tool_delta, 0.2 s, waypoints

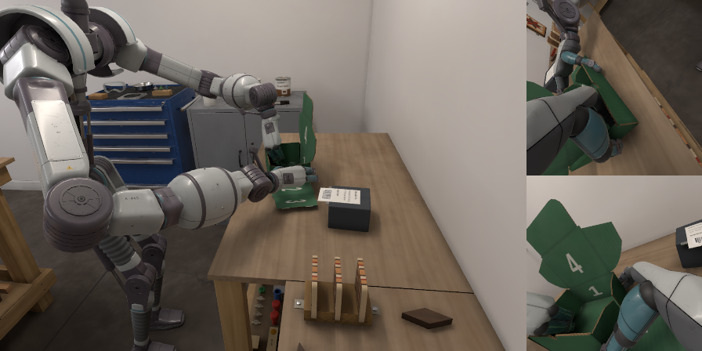R 63 522 1023, 0 47 88, 100 0 0, 119, tips 21 -21 147, 29 139 147, 6 138 150. L 32 529 1195, 28 90 33, -6 -32 94, 12, tips 21 -35 152, 23 -79 153, 9 -54 86. Base. Camera 559, -3 45 89, 100 6 0

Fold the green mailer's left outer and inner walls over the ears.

R501500500500500500499t502502501i502498501m501500500 L502498502499500500488t502485497i501508498m500500499 B500500500
